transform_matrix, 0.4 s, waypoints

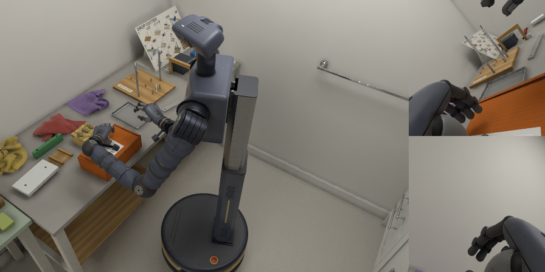R 366 -88 227, 79 -37 -50, 39 -33 86, 19, tips 14 30 124, 23 64 125, 6 64 125, -10 41 66, -21 39 60. L 500 -28 104, 3 -50 -87, -5 86 -50, 34, tips 17 -27 120, 21 -76 125, 4 -76 125, -13 -77 122, -27 -79 109. Base. Camera -74 1093 1312, 7 -71 -70, -99 -14 4
right matrix: 0.479 0.387 0.788 0.366 0.870 -0.332 -0.366 -0.088 0.120 0.861 -0.495 0.227; gripper: 0.019; thumb: 0.014 0.030 0.124; index: 0.023 0.064 0.125; middle: 0.006 0.064 0.125; ring: -0.010 0.041 0.066; little: -0.021 0.039 0.060
left matrix: -0.999 -0.046 0.027 0.500 -0.053 0.865 -0.500 -0.028 0.000 -0.500 -0.866 0.104; gripper: 0.034; thumb: 0.017 -0.027 0.120; index: 0.021 -0.076 0.125; middle: 0.004 -0.076 0.125; ring: -0.013 -0.077 0.122; little: -0.027 -0.079 0.109
base: 0.000 0.000 0.000

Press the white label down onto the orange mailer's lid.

right matrix: 0.479 0.389 0.787 0.368 0.869 -0.333 -0.365 -0.089 0.120 0.859 -0.498 0.226; thumb: 0.014 0.030 0.125; index: 0.023 0.063 0.125
left matrix: -0.999 -0.046 0.025 0.501 -0.053 0.864 -0.501 -0.030 0.002 -0.501 -0.865 0.096; gripper: 0.054; thumb: 0.013 -0.007 0.125; index: 0.021 -0.077 0.125; little: -0.028 -0.079 0.110
